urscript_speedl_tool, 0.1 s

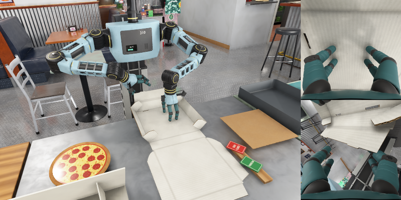R -79 499 1021, 56 69 47, -78 62 2, 83, tips 18 -54 131, 19 45 132, -19 54 131, -19 -54 132. L 80 605 892, 0 100 0, 29 0 -96, 69, tips 19 42 131, 19 -43 131, -19 -43 131, -19 43 131. Base. Camera 622, -2 50 87, 100 5 0

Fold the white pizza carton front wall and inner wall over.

speedl(in_tool([0.059, -0.052, -0.058, 0.00, 0.00, 0.00]), a=5) # right
rq_move(66) # right
set_thumb([0.000, 0.000, 0.000]) # right
set_index([0.000, 0.017, -0.003]) # right
set_middle([0.000, 0.000, 0.000]) # right
set_ring([0.000, 0.000, 0.000]) # right
speedl(in_tool([0.000, 0.000, 0.000, 0.00, 0.00, 0.00]), a=5) # left
rq_move(131) # left
set_thumb([0.000, 0.000, 0.000]) # left
set_index([0.000, 0.000, 0.000]) # left
set_middle([0.000, 0.000, 0.000]) # left
set_ring([0.000, 0.000, 0.000]) # left
set_base([0.000, 0.000, 0.00])
